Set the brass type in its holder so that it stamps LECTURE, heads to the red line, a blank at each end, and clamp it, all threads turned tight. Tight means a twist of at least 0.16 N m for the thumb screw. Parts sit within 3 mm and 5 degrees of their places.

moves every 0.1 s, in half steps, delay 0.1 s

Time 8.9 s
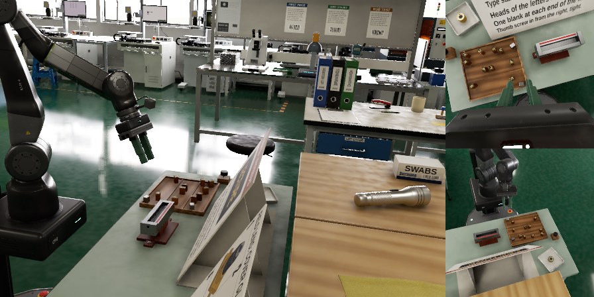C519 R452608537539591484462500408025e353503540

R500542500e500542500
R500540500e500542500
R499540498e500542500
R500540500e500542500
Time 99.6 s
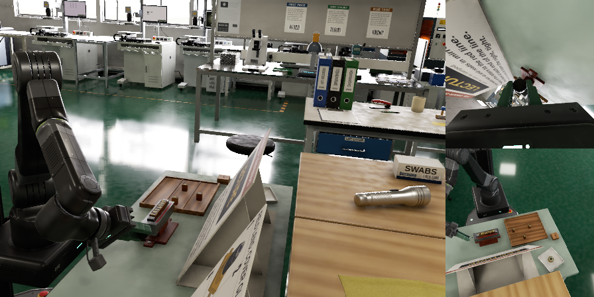C519 R460629472559549564427567515025e392540499

R501500509
R500498507
hold
R499498503
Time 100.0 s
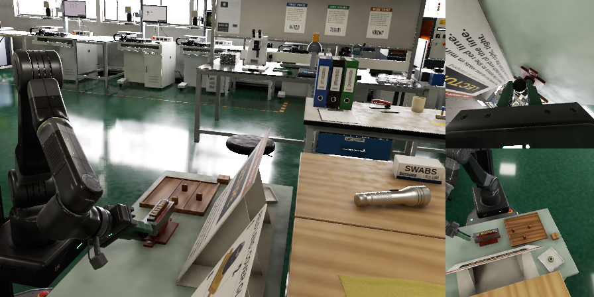C519 R461629473559549564427567515025e392539499

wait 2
R499498505
R501498509
R500498512
R501498509499500503500
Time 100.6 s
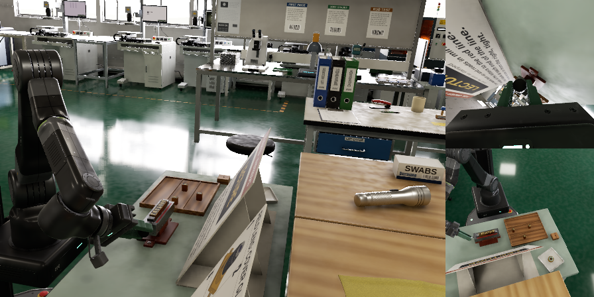C519 R461629474559549564427567515025e392539500

R500500507503500517500
R499500505508500533500
R499500505511500549500
R496500505513500560500
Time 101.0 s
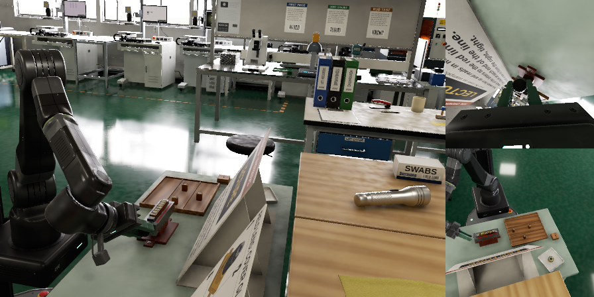C519 R461629474551556566417554518025e393539501

R496500505514500566500
R496500505514500566500
R496500505512500556500
R498500504510500543510
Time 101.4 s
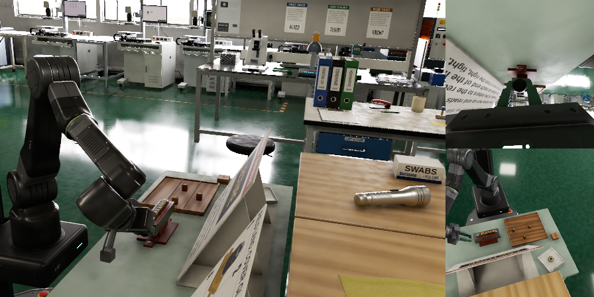C519 R461629475521566572403508521025e401542500

R498500504506500525508
hold
hold
R498498501497500499500
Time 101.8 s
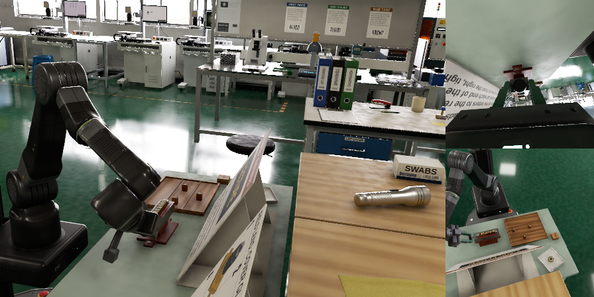C519 R460630475511566574402493521035e406545498

R498498501485498502500
R498498501472498503500
R498498501454498505500
R499500498440498508500
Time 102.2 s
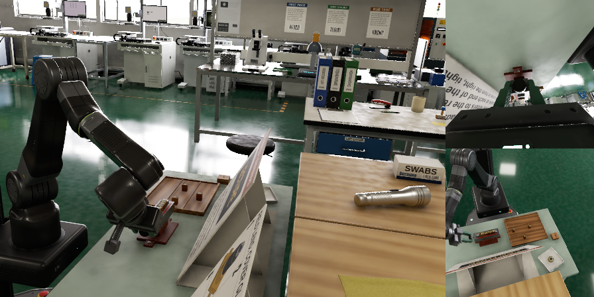C519 R460630475509576564402494521033e404543502

R499498498431498509500
R499498498432498508500
R497496499441498507500
R499498498454498505500
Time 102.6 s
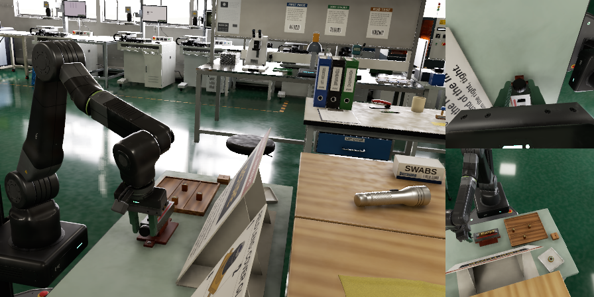C519 R460630474503597522402498521033e398535518

R500498500467500503500
R498498501479500503500
hold
R498500501497500499500
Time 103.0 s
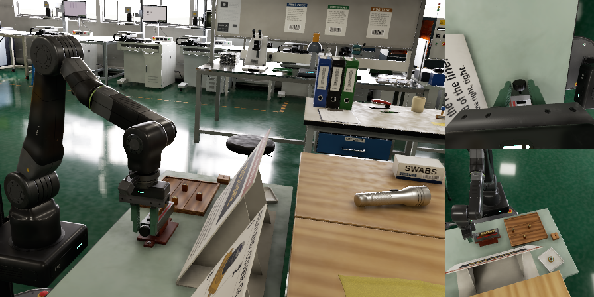C519 R460629474500600501402500521033e395532526

hold
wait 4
R497500499
hold
hold
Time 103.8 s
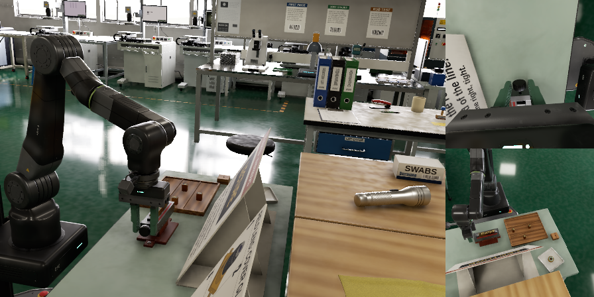C519 R460630474500600500402500521033e394532526

hold
R494498501498500501500
R489500502
R492516502
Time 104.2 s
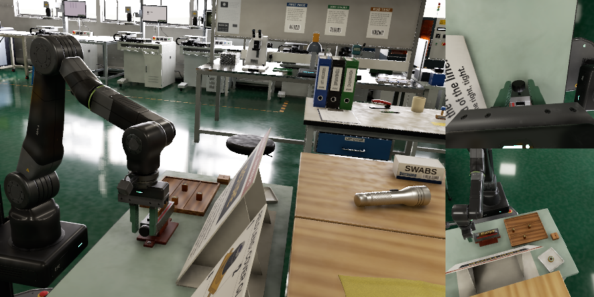C519 R459630473500600500402500521034e394532526

R495536503
R495550503
R497548502
R506530499
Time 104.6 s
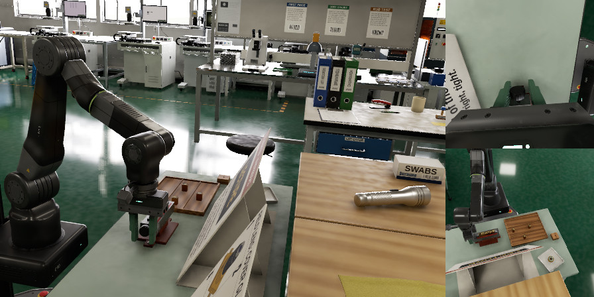C519 R459637474500600500402500521034e396533525

R515508498
R515480498
R505460501
R503448501
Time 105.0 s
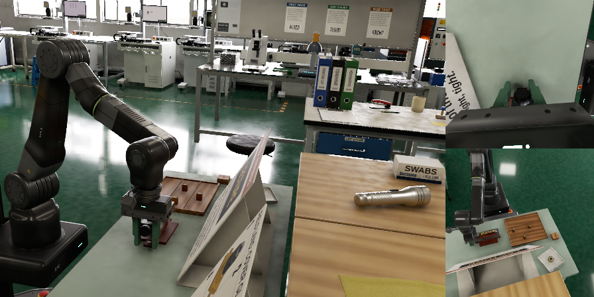C519 R461637473500600500402500521035e399534524

R503450501
R492466502
R481488504
R483516503
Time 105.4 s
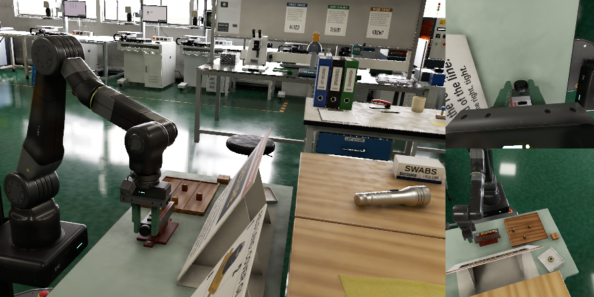C519 R460629474500600500402500521033e395532526

R492538502
R495550503
R497548502
R507530500
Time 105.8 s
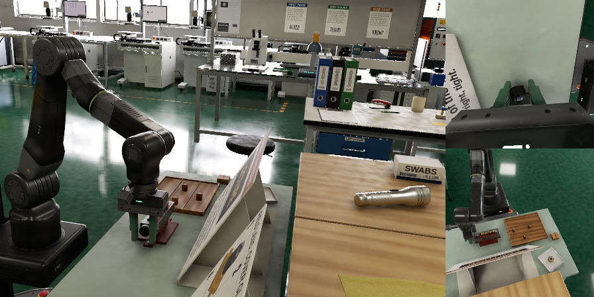C519 R459637474500600500402500521034e396533525

R518508499
R515480498
R504460500
R504448500
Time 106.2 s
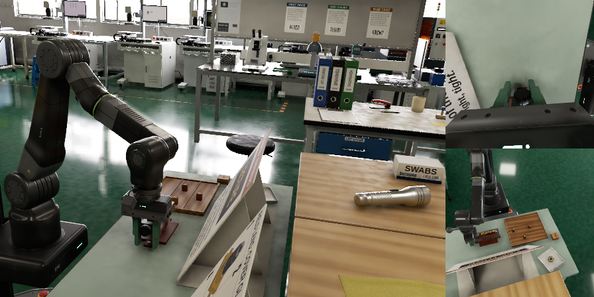C519 R461637473500600500402500521035e399534524

R502450499
R492466502
R481488504
R483516503
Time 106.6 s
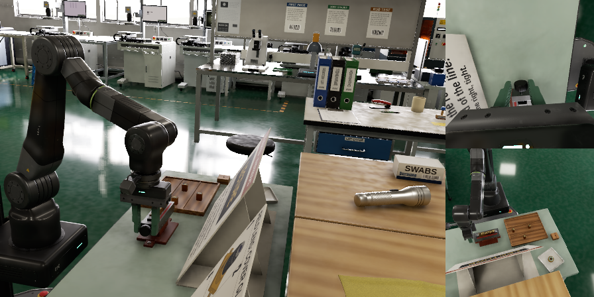C519 R460629474500600500402500521033e395532526

R492538502
R495550503
R497548502
R507530500
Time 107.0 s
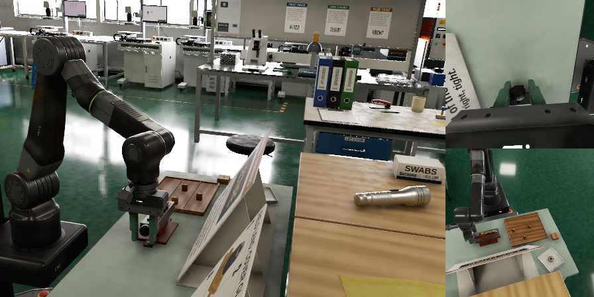C519 R459637474500600500402500521034e396533525

R515510498
R515480498
R506460499
R503446501
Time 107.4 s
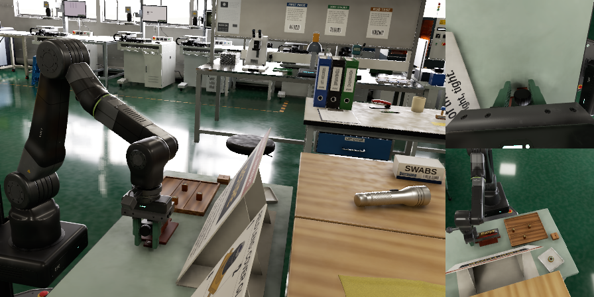C519 R461637474499600500402500521035e399534524

R503448501
R492466502
R481490504
R483516503
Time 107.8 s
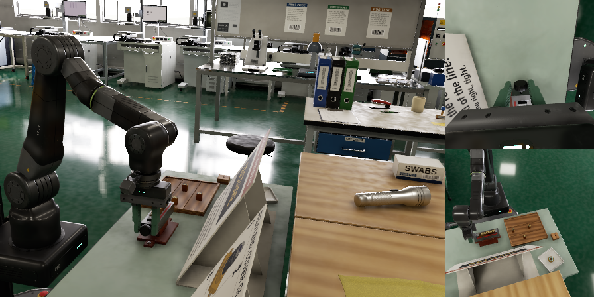C519 R460629474500600500402500521033e395532526

R492538502
R495550503
R497548502
R507530500
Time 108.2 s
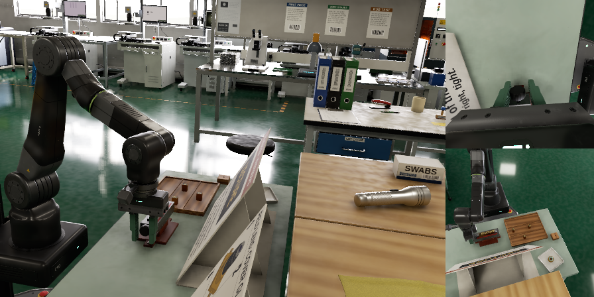C519 R460637474500600500402500521034e396533525

R516508500
R515480498
R504460500
R504446500
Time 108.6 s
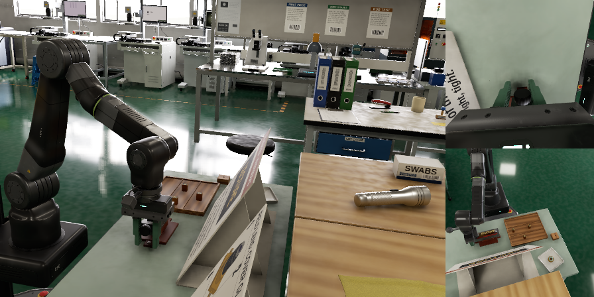C519 R461637474500600500402500521035e399534524

R502448499
R492466502
R481490504
R484516505
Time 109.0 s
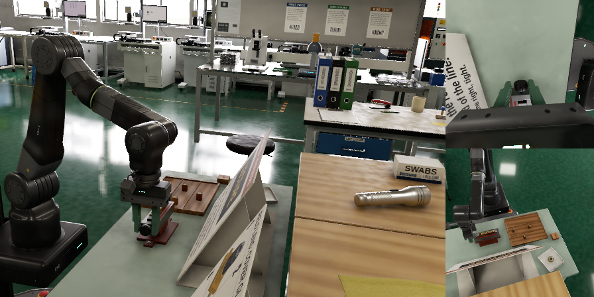C519 R460629474500600500402500521033e395532526

R492538502
R494550501
R497548502
R506530499
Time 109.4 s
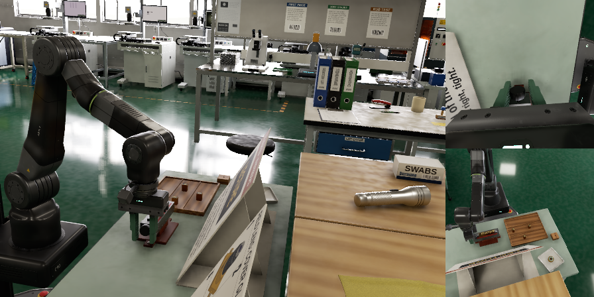C519 R460637474500600500402500521034e396533525

R517510497
R515480498
R505458501
R503446501
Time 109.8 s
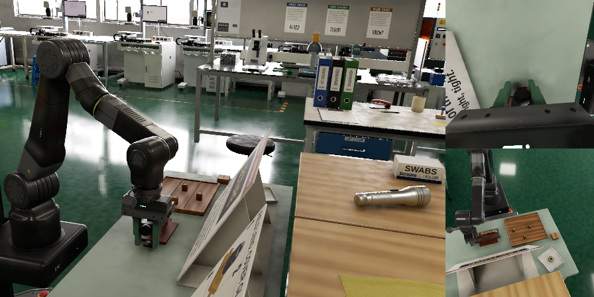C519 R461637474500600500402500521035e399534524

R503450501
R503468501
hold
R504494500
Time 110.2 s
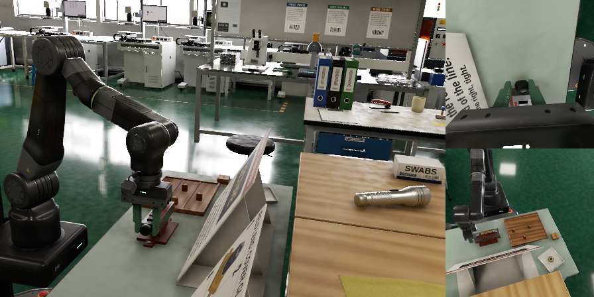C519 R461630474499600500402499521034e395532526

hold
hold
hold
R490498503
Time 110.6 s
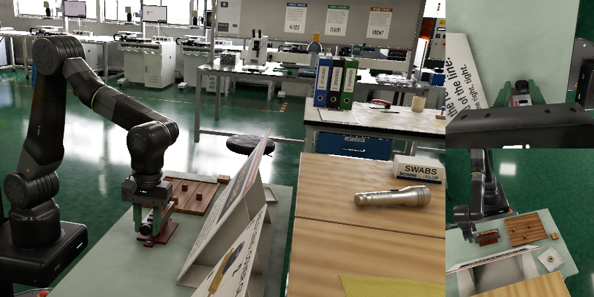C519 R461630474499600500402499521034e396532526

R481500507
R483518506
R492538502
R494550501
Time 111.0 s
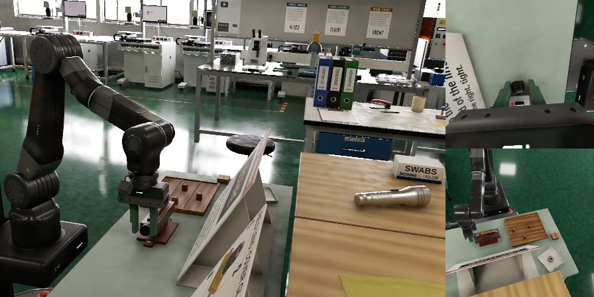C519 R460632475500600499402501521034e394532527

R496548500
R506530499
R517510497
R515480498
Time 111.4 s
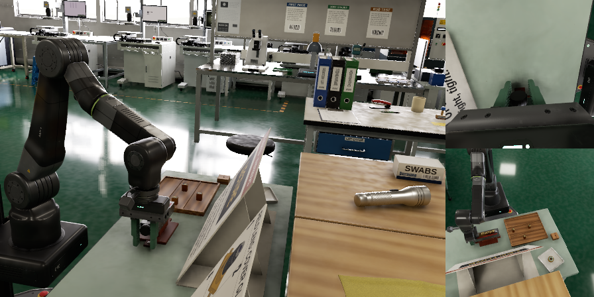C519 R461640474500600500402500521033e398534524

R507460500
R504446500
R503450501
R492466502
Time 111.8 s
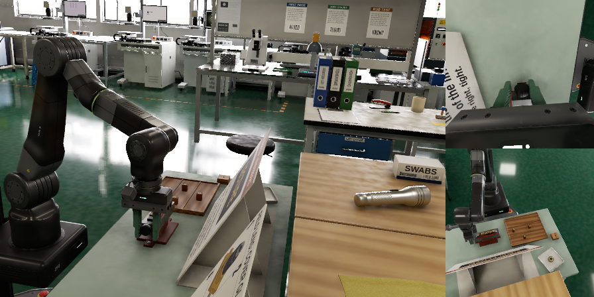C519 R461632474500600500402500521035e397533525

R483488506
R483516506
R490538503
R494550501
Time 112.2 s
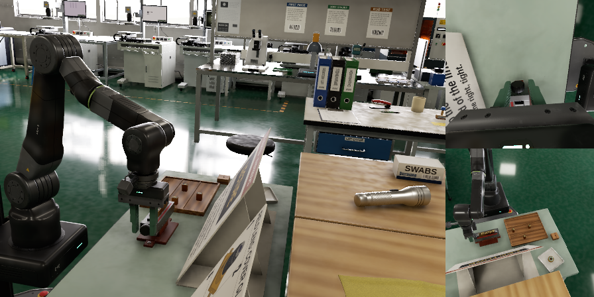C519 R460632475501600499402501521034e394532527

R496552500
R506536499
R517512497
R515480498
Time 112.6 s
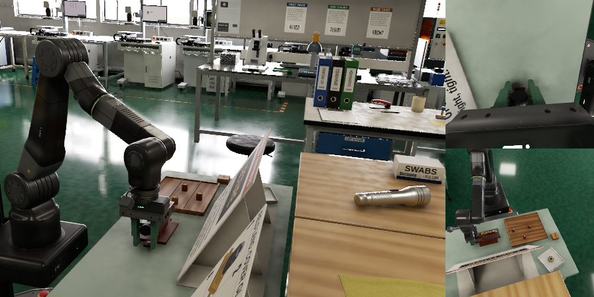C519 R461640474500600500402500521033e398534524

R505458501
R505444501
R503442501499498498500
R498460501497500488500
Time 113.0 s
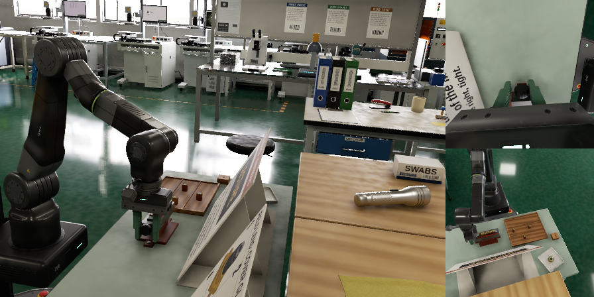C519 R461633474500600500402500521034e397533525

R494484501494500475500
R496500500493500465500
R498504501492500456500
R501500502491500454500
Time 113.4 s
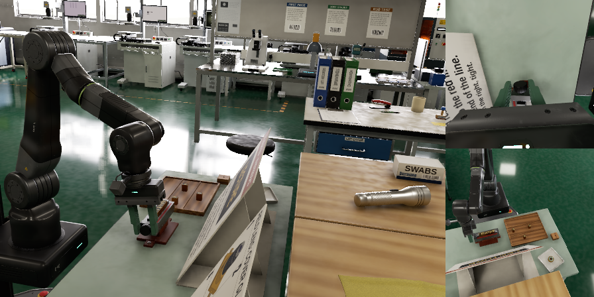C519 R461631474520598496404520520033e388530529

R502498499491500459467
R502498499493500474500
hold
hold
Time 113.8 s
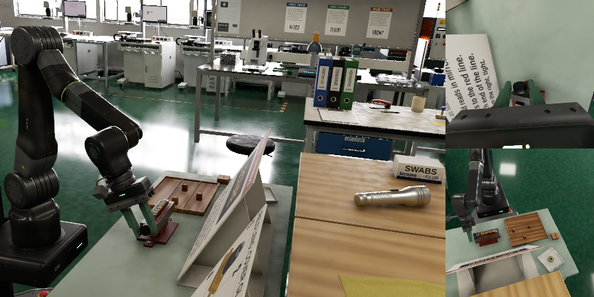C519 R462630474543590491412544518033e379528532

hold
hold
R501500502501500502500
R499500503502500511500
R499500503504500519500
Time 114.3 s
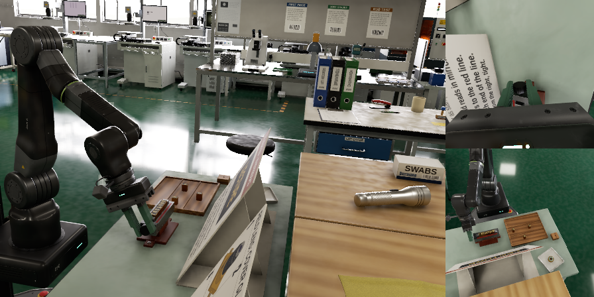C519 R461631474543590491412544518025e379528533

R498502504507500531500
R497502502508500537500
R497502502508500540500
R497500502508500537500
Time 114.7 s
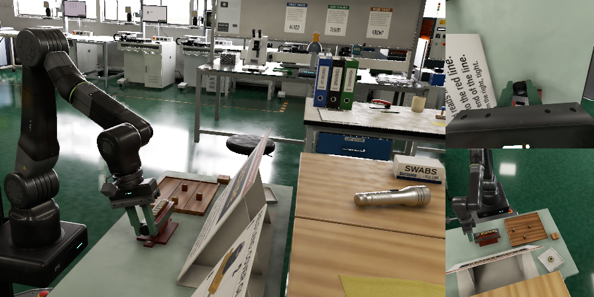C519 R461631474525597494405526520026e385529530

R497500502506500534500
R497500502505500527500
hold
R499498503501500506500
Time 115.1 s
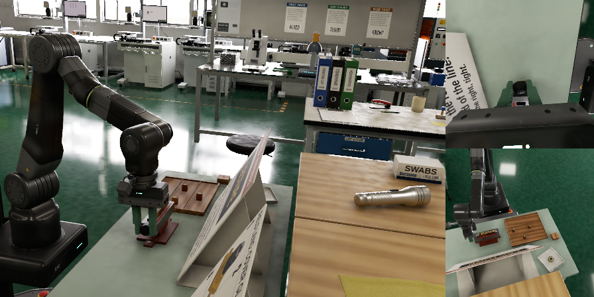C519 R461631474503600499402503520026e394532527

hold
hold
R499498503502500503510
hold
hold
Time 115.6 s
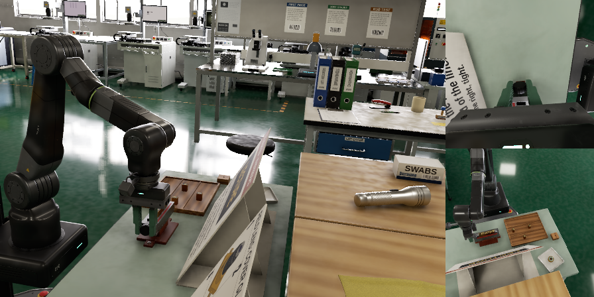C519 R460631474501600500402501520025e394532526

hold
R498498501
R498488501
R498476501
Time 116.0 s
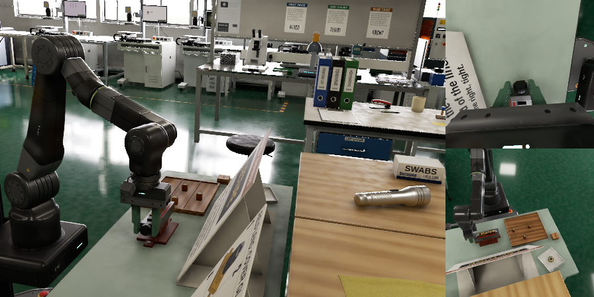C519 R461631474500600500402500520035e395532526

R496456500497498499500
R489442502495494499540
R471438506486478497540
R450444507479462496540
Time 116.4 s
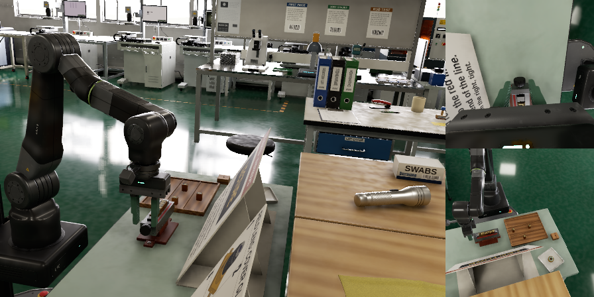C519 R460623474500600498402501519035e391531528

R440450508474454495540
R438456509472452496540
R438458509471452494535
R440460508471452494500
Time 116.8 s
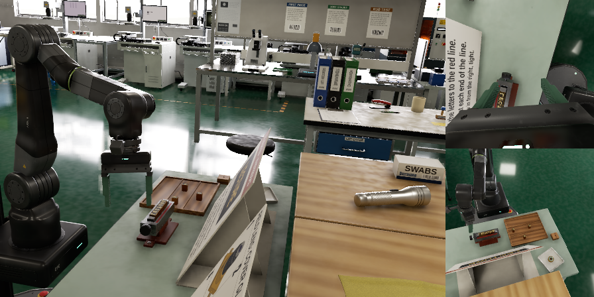C519 R448612476507598482401504487096e373526538

R442460509472454496500
R449464508475458497500
R462472507482468497500
R475482506487480498500
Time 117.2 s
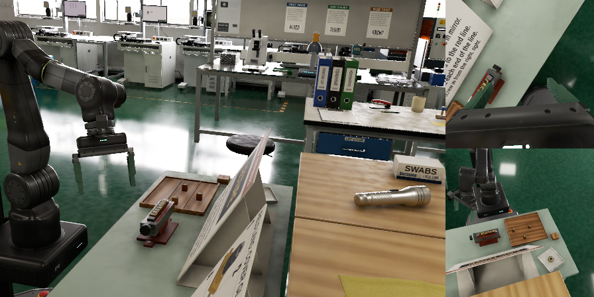C519 R436604478520592466412502453110e351526547

R489492502
R496498500497498499500
hold
hold
